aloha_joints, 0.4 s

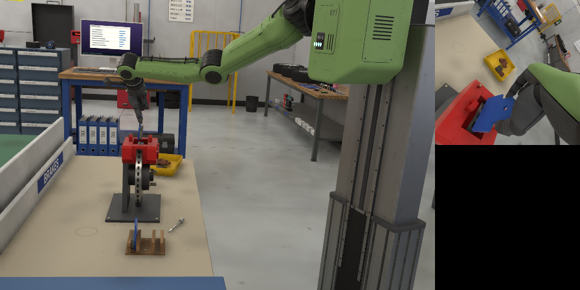R joints 32 48 48 -95 71, 387 -669 350, -24 8 -97, -31 -95 0, 27, tips 15 17 124, 15 75 125, 6 45 63, -10 43 56. Torso joints 935. Base. Camera 808 870 679, -42 -87 -25, -91 42 6
[0.558, 0.841, 0.839, -1.658, 1.242, 0.29, 0.015, 0.017, 0.124, 0.015, 0.075, 0.125, 0.006, 0.045, 0.063, -0.010, 0.043, 0.056, 0.935, 0.000, 0.000, 0.000]

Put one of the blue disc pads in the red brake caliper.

[0.563, 0.833, 0.812, -1.617, 1.275, 0.13, 0.016, 0.036, 0.120, 0.017, 0.056, 0.121, 0.006, 0.045, 0.063, -0.010, 0.043, 0.056, 0.935, 0.000, 0.000, -0.001]
